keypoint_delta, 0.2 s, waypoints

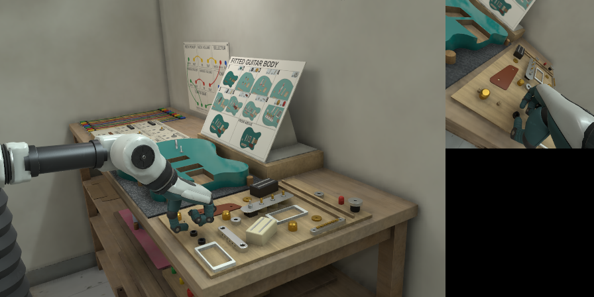R -91 412 758, 0 100 0, 88 0 47, 10, tips 17 29 106, 17 65 108, 6 43 74, -10 41 66, -21 39 60. Base. Camera 1272, -2 30 95, 100 7 0

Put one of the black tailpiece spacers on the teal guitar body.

R499506500t500500500i500500500m500500501r501500500l500500500 B500500500
